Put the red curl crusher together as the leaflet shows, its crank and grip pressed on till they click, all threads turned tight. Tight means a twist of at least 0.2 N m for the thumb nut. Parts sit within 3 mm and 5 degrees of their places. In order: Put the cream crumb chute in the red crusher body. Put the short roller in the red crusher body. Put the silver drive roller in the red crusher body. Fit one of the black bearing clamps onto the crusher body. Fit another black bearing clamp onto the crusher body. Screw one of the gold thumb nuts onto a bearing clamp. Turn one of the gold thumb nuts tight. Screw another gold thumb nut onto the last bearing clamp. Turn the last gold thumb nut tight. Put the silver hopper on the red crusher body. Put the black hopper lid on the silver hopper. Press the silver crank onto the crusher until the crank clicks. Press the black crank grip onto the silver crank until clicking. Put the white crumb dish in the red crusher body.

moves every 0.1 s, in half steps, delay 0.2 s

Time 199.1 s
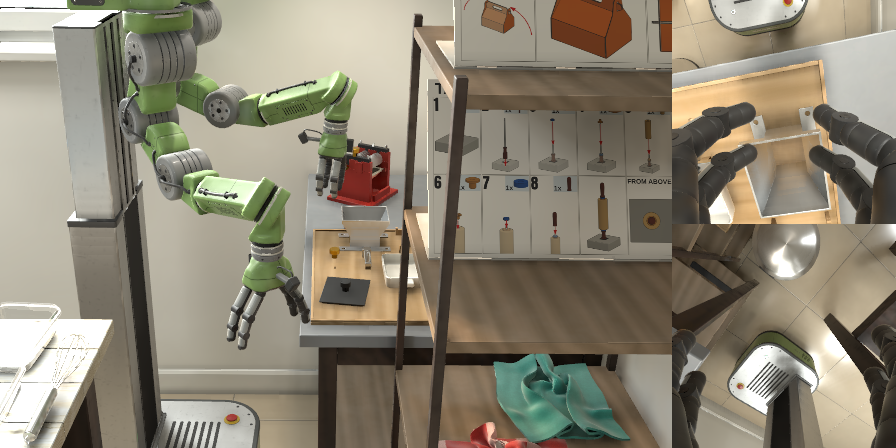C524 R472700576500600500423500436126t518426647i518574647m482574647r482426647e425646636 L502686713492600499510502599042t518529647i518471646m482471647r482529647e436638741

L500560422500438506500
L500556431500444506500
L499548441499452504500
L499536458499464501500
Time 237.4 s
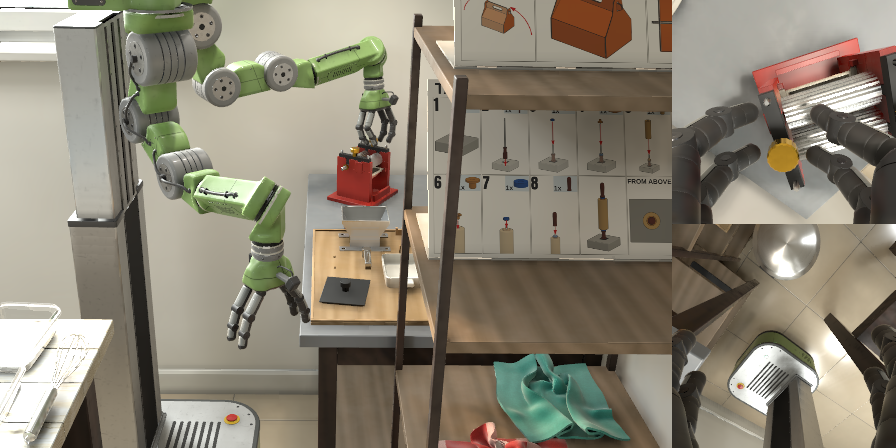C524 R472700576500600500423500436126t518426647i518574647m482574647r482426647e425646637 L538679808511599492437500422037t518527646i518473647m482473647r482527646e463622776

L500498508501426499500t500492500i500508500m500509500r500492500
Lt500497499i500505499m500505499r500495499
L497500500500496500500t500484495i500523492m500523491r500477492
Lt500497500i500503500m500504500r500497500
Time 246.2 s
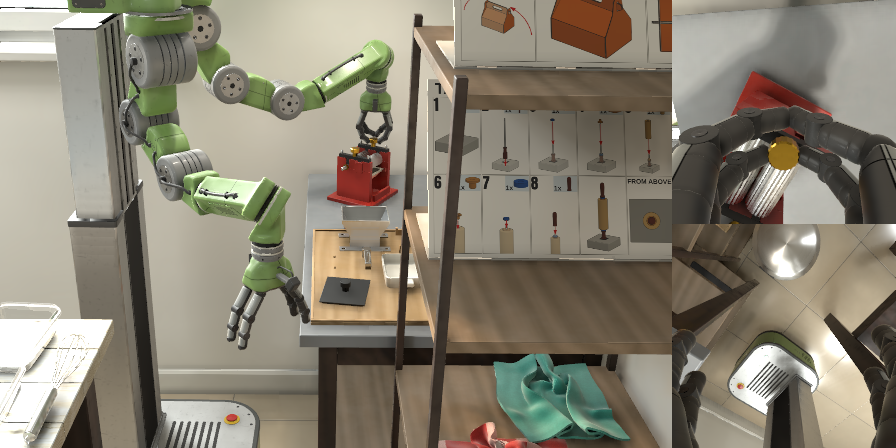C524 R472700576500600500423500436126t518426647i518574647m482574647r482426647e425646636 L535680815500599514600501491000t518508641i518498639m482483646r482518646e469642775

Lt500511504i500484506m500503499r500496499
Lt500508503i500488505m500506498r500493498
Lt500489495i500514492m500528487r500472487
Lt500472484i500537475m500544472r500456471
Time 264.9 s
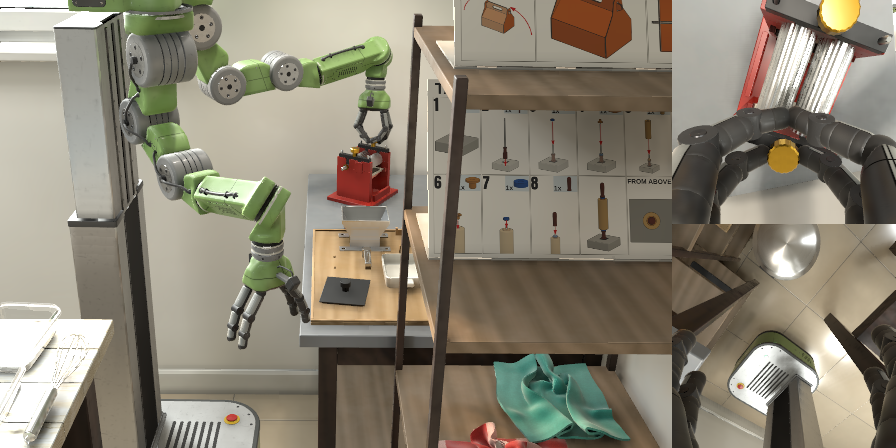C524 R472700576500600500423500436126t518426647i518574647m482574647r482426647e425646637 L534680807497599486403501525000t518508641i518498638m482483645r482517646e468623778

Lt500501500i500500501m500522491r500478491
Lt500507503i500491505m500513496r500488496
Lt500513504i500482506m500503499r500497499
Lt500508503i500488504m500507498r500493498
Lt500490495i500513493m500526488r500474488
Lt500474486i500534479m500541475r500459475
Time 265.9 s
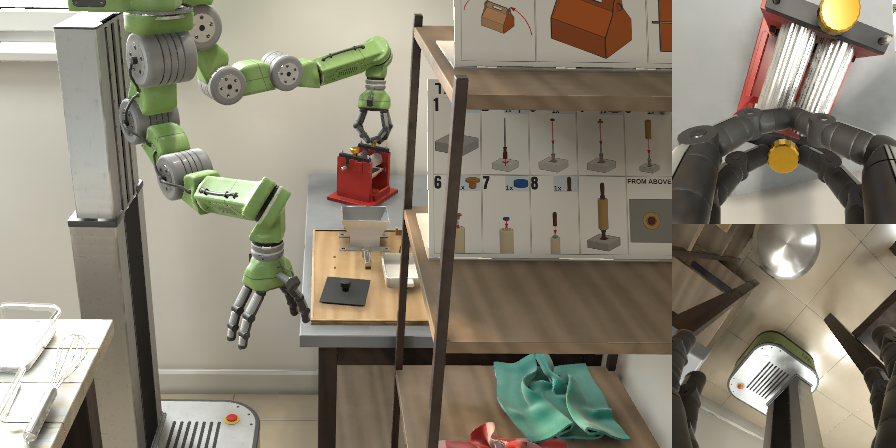C524 R472700576500600500423500436126t518426647i518574647m482574647r482426647e425646637 L534680807497599486403501525000t518508640i518498638m482483646r482517646e468623778

Lt500504501i500495502m500517493r500483493
Lt500511504i500486506m500508498r500493498
Lt500512504i500483506m500503499r500497499
Lt500499500i500500499m500517494r500484494
Lt500481491i500524486m500534482r500466482
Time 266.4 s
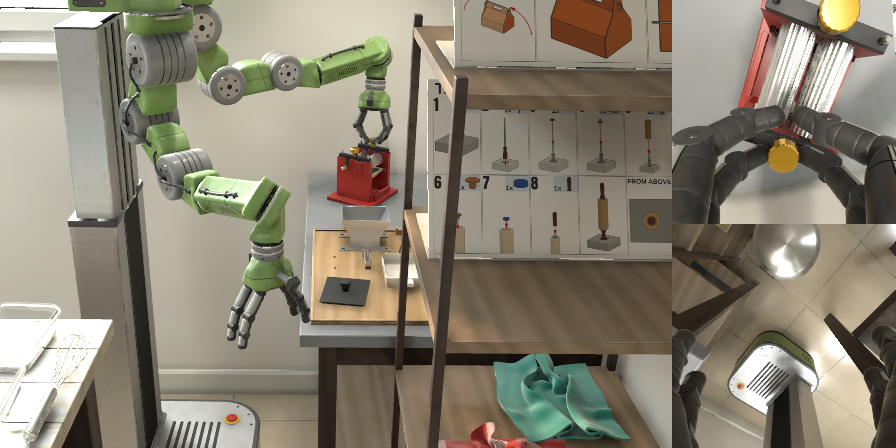C524 R472700576500600500423500436126t518426647i518574647m482574647r482426647e425646637 L534680807497599486403501526016t518518644i518486644m482481646r482519646e468622778

Lt500472484i500537475m500544470r500456470
Lt500481489i500526483m500544471r500456471
Lt500488494i500516491m500538477r500462477
Lt500495497i500508497m500530484r500470484
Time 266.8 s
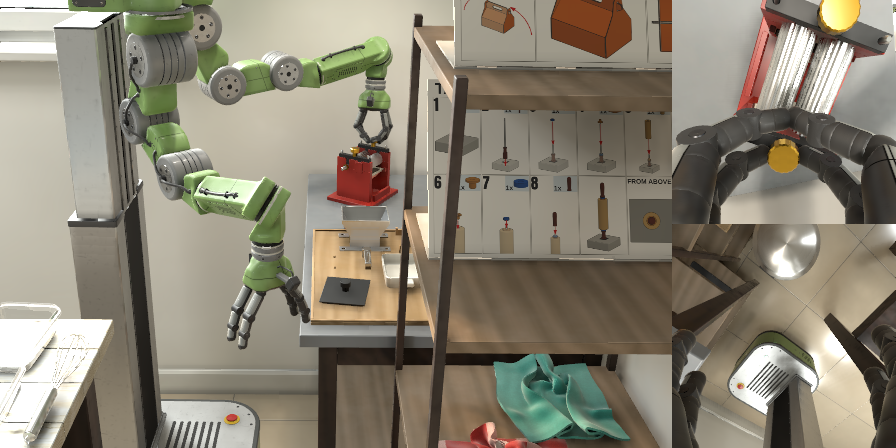C524 R472700576500600500423500436126t518426647i518574647m482574647r482426647e425646637 L534680807497599486403501525000t518508640i518498638m482483646r482517646e468623778

Lt500501500i500499501m500522490r500478490
Lt500508503i500491505m500512496r500488496
Lt500513505i500482507m500503499r500497499
Lt500508503i500488505m500507498r500493498
Lt500489496i500513494m500526489r500475489
Lt500474487i500534479m500541476r500460476
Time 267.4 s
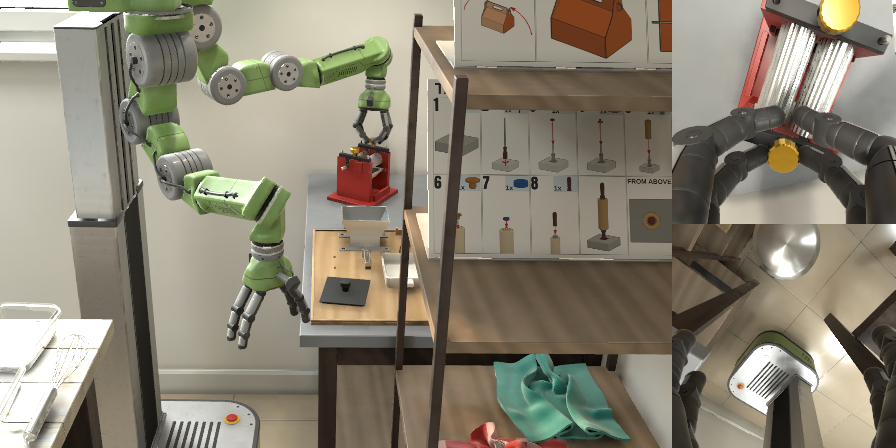C524 R472700576500600500423500436126t518426647i518574647m482574647r482426647e425646637 L534680807497599486403501526016t518518644i518486644m482481646r482519646e468622778

Lt500474486i500534477m500544471r500456471
Lt500485491i500521486m500542473r500458473
Lt500492495i500512493m500534481r500465481
Lt500498499i500504499m500526488r500474488
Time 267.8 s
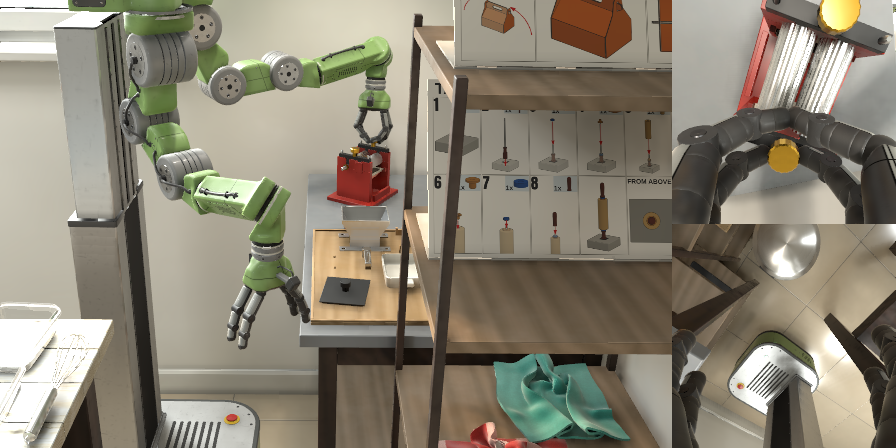C524 R472700576500600500423500436126t518426647i518574647m482574647r482426647e425646637 L534680807497599486403501525000t518508640i518498638m482483646r482518646e468623778

Lt500505502i500495503m500517493r500483493
Lt500511504i500486506m500507498r500493498
L494498500500518500500t500512504i500483506m500503499r500497499
L492498503500558500500t500499500i500500499m500517494r500484494
L486498506500596500500t500481491i500524486m500534482r500467482
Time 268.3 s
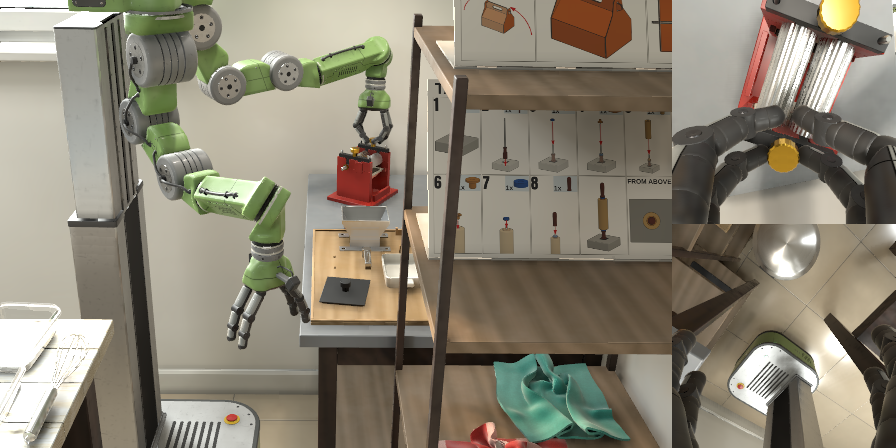C524 R472700576500600500423500436126t518426647i518574647m482574647r482426647e425646637 L534680807497599487404501529016t518518644i518486644m482481646r482519646e468623778

L486500509500612500500t500472484i500537475m500545470r500456471
L487498510500616500500t500480489i500526483m500544471r500457472
L489498511500616500500t500488494i500516492m500538478r500462478
L487498510500616500500t500495497i500508497m500530485r500471485
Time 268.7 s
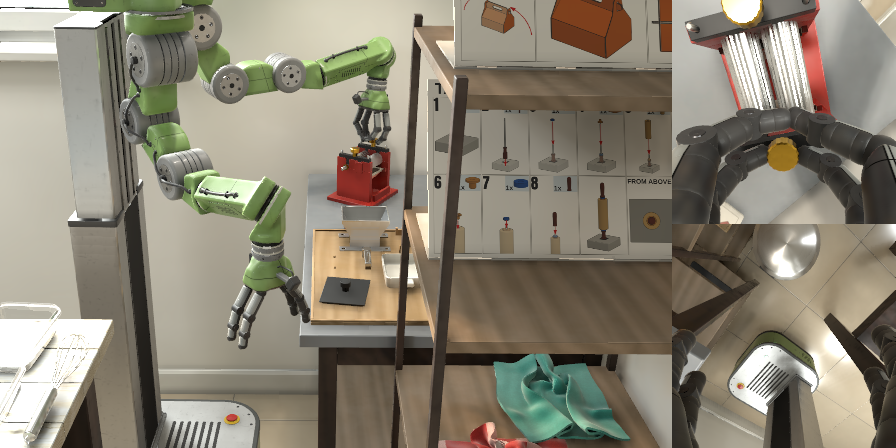C524 R472700576500600500423500436126t518426647i518574647m482574647r482426647e425646637 L532680809489599492448501585000t518508640i518498637m482483645r482516645e471624778

L483498509501616501500t500501500i500500501m500520491r500481492
L482498510501616501500t500507502i500491504m500510496r500492497
L483496512501616501500t500513504i500482507m500499500r500503501
L488498516501616501500t500508503i500488505m500503499r500497499
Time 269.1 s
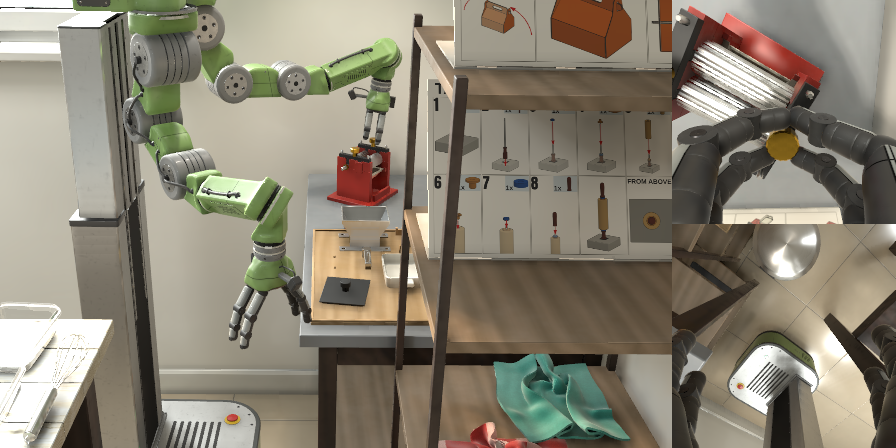C524 R472700576500600500423500436126t518426647i518574647m482574647r482426647e424646637 L533680811487599502527501596000t518511641i518496640m482486645r482514645e471630776

L495500517501616501500t500490496i500512494m500523490r500477489
L502502516501598501500t500474487i500534479m500538477r500459476
L502502510501554501500t500474486i500534477m500541472r500455471
Lt500485492i500521487m500539475r500457473e500518500
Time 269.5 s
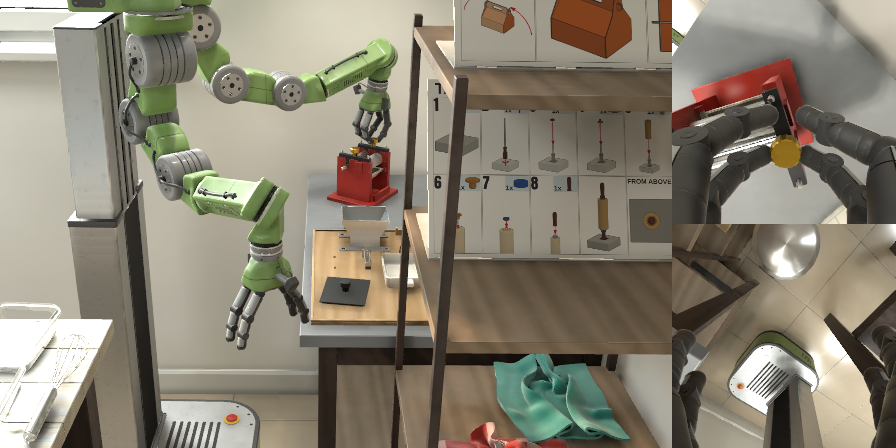C524 R471700575500600500423500436126t518426647i518574647m482574647r482426647e424646637 L533679814492599511587501550000t518508640i518497638m482485645r482519646e470637775

L494500509501502499500t500492496i500512494m500532483r500465481
L493500510t500498499i500504499m500524489r500474488
L493500510500500500500t500505502i500495503m500515495r500484494
Lt500511504i500486506m500505499r500493498
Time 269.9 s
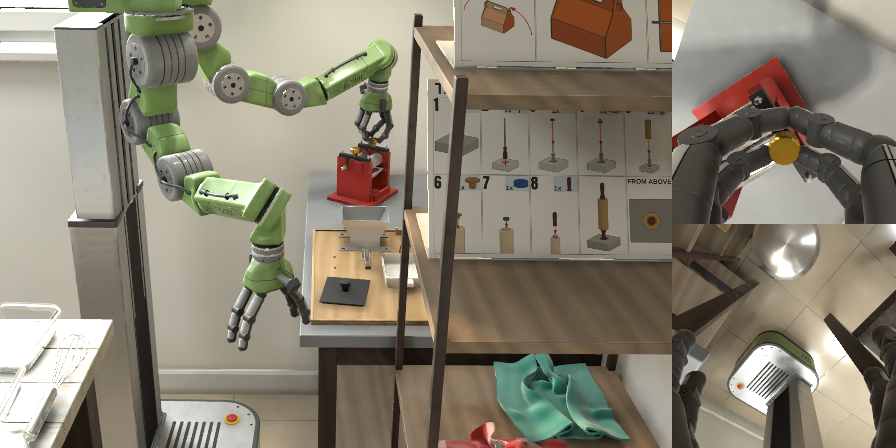C524 R472701575500600500423500436126t518426647i518574647m482574647r482426647e424646637 L534680813494599512591501542000t518508641i518497639m482485645r482517645e470639775

L493502510t500512504i500483506m500501500r500498499
Lt500498499i500502499m500516494r500482493
Lt500480490i500526485m500534482r500465481
L493500507500502500500t500472485i500537475m500543472r500456472
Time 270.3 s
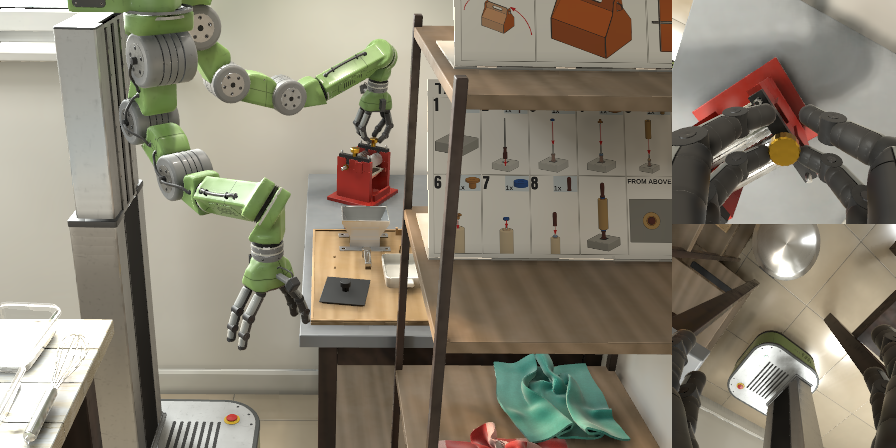C524 R472700575500600500423500436126t518426647i518574647m482574647r482426647e425646637 L533680814493599512591501542017t518518644i518485644m482482646r482518646e470638775

L497500509500526500500t500482490i500525483r500457472
L500500511503554500500t500489494i500515491m500536479r500464479
L503500511503570500500t500496498i500506497m500528486r500472486
L503500511501568499500t500503501i500498501m500519492r500481492
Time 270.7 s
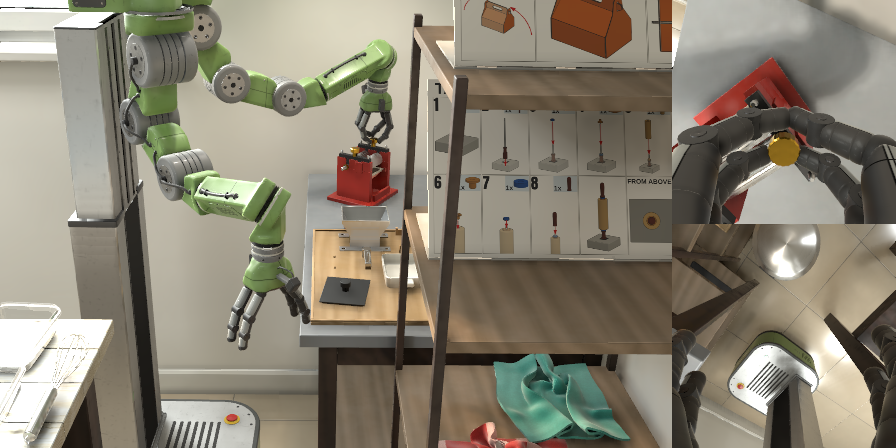C524 R472701575500600500423500436126t518426647i518574647m482574647r482426647e424646637 L534680814496599513597501524000t518508640i518498638m482484645r482516645e470640775

L502500513500544500500t500509503i500489505m500509497r500491497
Lt500513505i500482507m500501500r500500501
Lt500505502i500493503m500508497r500492497
Lt500486494i500518491m500527487r500474487
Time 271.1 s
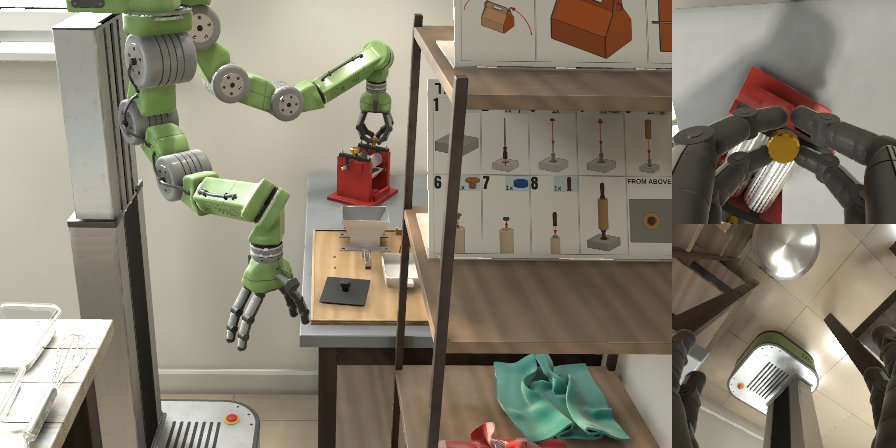C524 R471701575500600500423500436126t518426647i518574647m482574647r482426647e424646637 L535680813500599514600501491013t518517643i518488643m482483645r482517646e469642774

Lt500472485i500536476m500542473r500459473
Lt500477487i500531479m500543472r500458472
L497498511501498499500t500487493i500517489m500537477r500463477
Lt500494497i500509496m500529485r500471485
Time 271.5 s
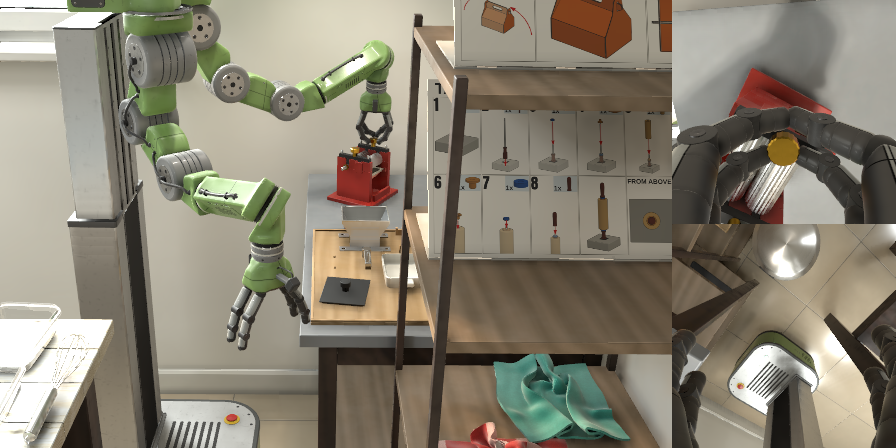C524 R472701575500600500423500436126t518426647i518574647m482574647r482426647e425646636 L535680813500599514600502491000t518508640i518498637m482484645r482516645e469642774

Lt500501500i500500501m500521491r500479491
Lt500507503i500492504m500512496r500489496
Lt500513505i500483507m500502500r500498500
Lt500509503i500486505m500504499r500497499
Lt500491496i500510495m500522490r500478490
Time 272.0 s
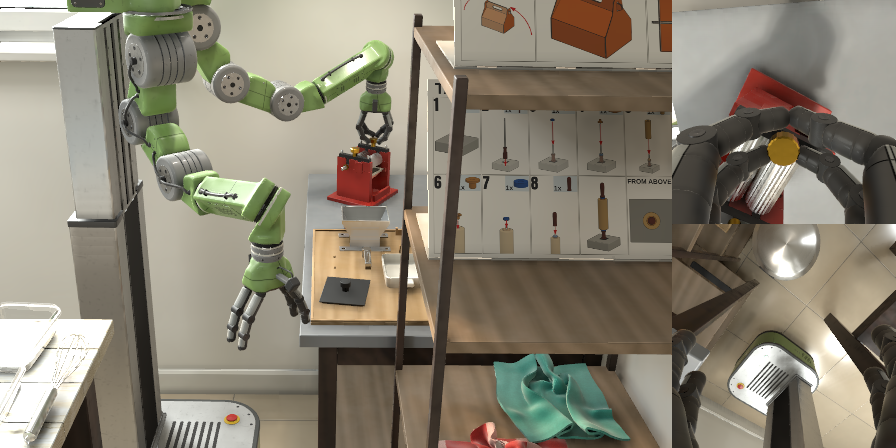C524 R472700575500600500423500436126t518426647i518574647m482574647r482426647e425646637 L535680814500599514600501491003t518513642i518493641m482483645r482517645e469642774

Lt500475488i500532481m500538478r500462478
Lt500474486i500535476m500543472r500457472
Lt500485491i500522485m500541473r500459473
Lt500491495i500513492m500534481r500467481
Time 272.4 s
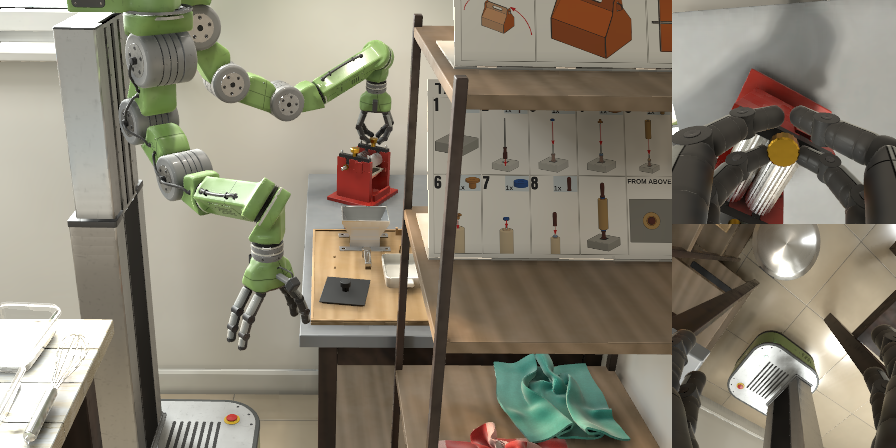C524 R472701575500600500423500436126t518426647i518574647m482574647r482426647e425646636 L535680814500599514600501491000t518507640i518497638m482484645r482516645e469642774

Lt500498499i500505498m500526488r500475488
Lt500504502i500496503m500517494r500484494
Lt500510504i500487506m500507498r500494498
Lt500513505i500483507m500502500r500499500
Lt500501500i500498501m500514495r500487495
Lt500483492i500522487m500531484r500469484
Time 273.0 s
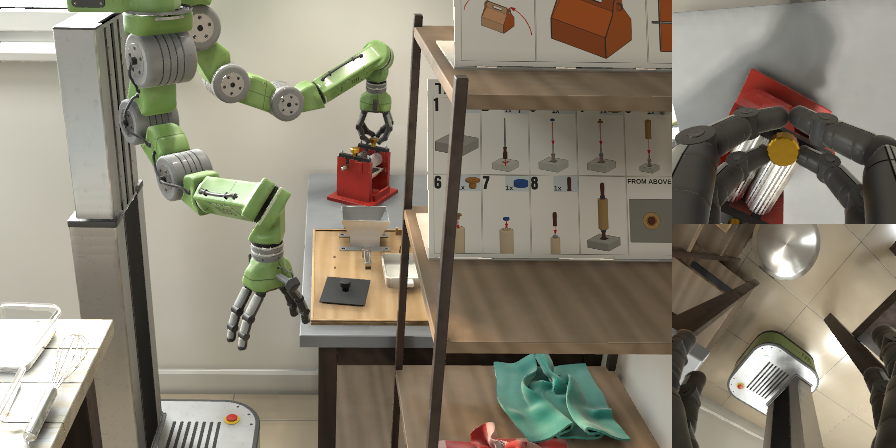C524 R472700575500600500423500436126t518426647i518574647m482574647r482426647e425646637 L535680814500599514600501491009t518515643i518490643m482483646r482517646e469642774

Lt500471484i500538474m500543471r500457472
Lt500479488i500528481
Lt500487493i500518490m500538477r500462477
Lt500491495i500512493m500534481r500467481
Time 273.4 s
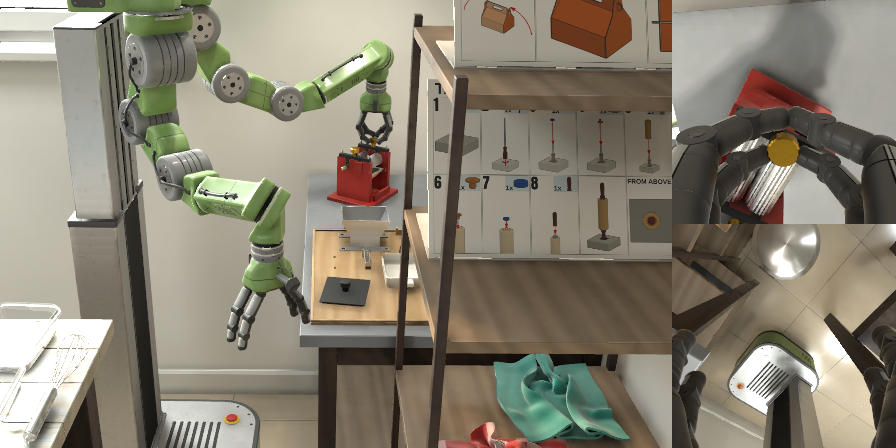C524 R472701575500600500423500436126t518426647i518574647m482574647r482426647e425646636 L535680814500599514600501491000t518508640i518498637m482484645r482516645e469642774

Lt500505501i500496502m500516493r500484493
Lt500519505i500477507m500496500r500505500
Lt500522506i500472509m500490502r500511502
Lt500515504i500478506m500489502r500512502
Li500490502m500491501
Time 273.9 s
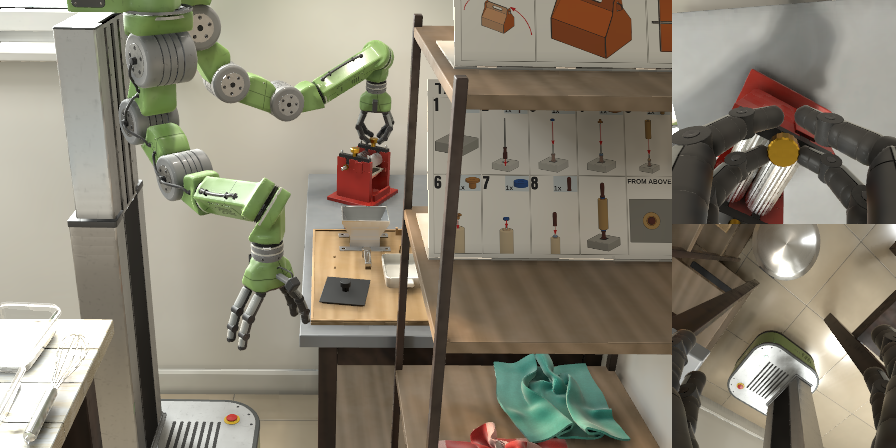C524 R472700575500600500423500436126t518426647i518574647m482574647r482426647e425646637 L535680815500599514600501491028t518524645i518480645m482480646r482521646e469642775

L494498500500478500500i500498500m500497500r500503500
L490498496500444500500t500499500r500499500e506492500
L487498496500420500500i500501500m500501500e509488503
L487498496500412500500
